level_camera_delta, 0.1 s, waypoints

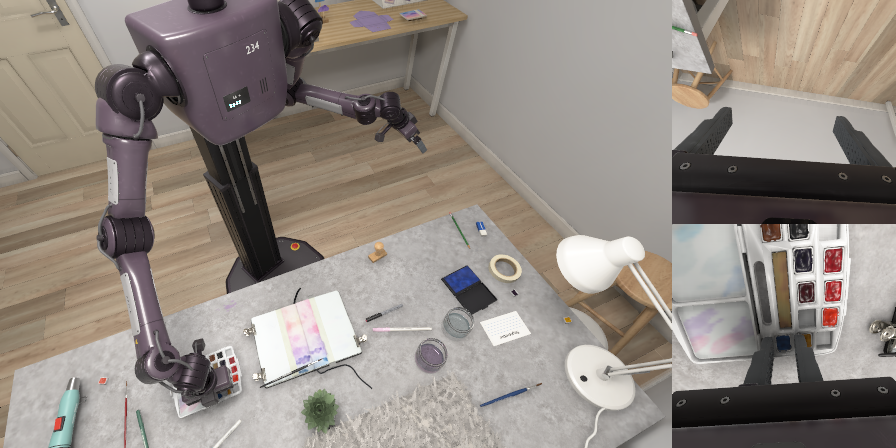R -327 1001 204, 0 100 0, 92 0 38, 22. L 269 797 996, 53 82 22, -44 4 90, 110. Base. Camera 1776, -1 79 61, 100 1 0

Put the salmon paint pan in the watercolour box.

R500482500499500500500 L500500500500500500500 B500500500
